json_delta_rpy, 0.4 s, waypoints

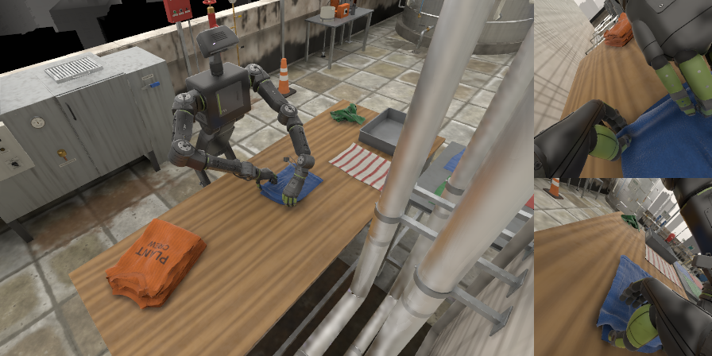R 421 -80 46, 1 9 -100, 6 99 9, 55, tips 15 12 125, 21 81 126, 4 82 125, -13 82 122, -28 84 109. L 577 -70 26, -1 0 -100, -10 100 0, 4, tips 17 -41 122, 21 -60 125, 4 -61 125, -13 -55 122, -27 -57 110. Base. Camera 1228 -813 1113, -54 49 -68, 70 71 -4

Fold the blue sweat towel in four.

{"right": {"position": {"x": 1.8, "y": 2.3, "z": -2.8}, "rotation": {"roll": -0.2, "pitch": 0.1, "yaw": 0.1}, "thumb": {"thumb_x": 0.1, "thumb_y": -0.3, "thumb_z": 0.0}, "index": {"index_x": 0.0, "index_y": -0.3, "index_z": 0.0}, "middle": {"middle_x": 0.0, "middle_y": 0.4, "middle_z": 0.0}, "ring": {"ring_x": 0.0, "ring_y": -0.3, "ring_z": 0.0}, "little": {"little_x": 0.2, "little_y": -0.8, "little_z": 0.0}}, "left": {"position": {"x": 0.0, "y": -0.1, "z": 0.0}, "grip": 0.00, "thumb": {"thumb_x": 1.6, "thumb_y": -22.4, "thumb_z": -10.8}, "index": {"index_x": -1.1, "index_y": 15.7, "index_z": -6.1}, "middle": {"middle_x": 0.5, "middle_y": 9.5, "middle_z": -4.1}, "ring": {"ring_x": 0.0, "ring_y": 0.2, "ring_z": 0.0}, "little": {"little_x": 0.0, "little_y": -0.7, "little_z": 0.0}}}
